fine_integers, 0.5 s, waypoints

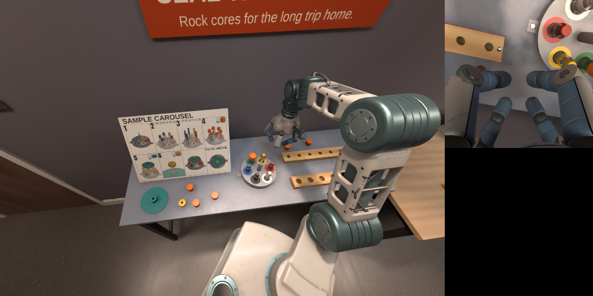R 521 215 118, -2 -3 -100, -9 100 -3, 35, tips 0 -27 157, 27 0 157, 0 27 157, -27 0 157. Base. Head 31 55. Camera 2 200 714, 49 29 -82, 51 -86 0
52102,21550,11823,1358,-31215,461,3533,0,-2721,15734,2717,0,15739,0,2712,15741,-2699,0,15696,0,0,0,5365,9630

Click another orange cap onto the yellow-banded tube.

59933,16528,7581,-1928,-31378,0,3578,0,-2758,15784,2695,0,15736,0,2663,15733,-2682,0,15690,-2,4,1,5362,9630
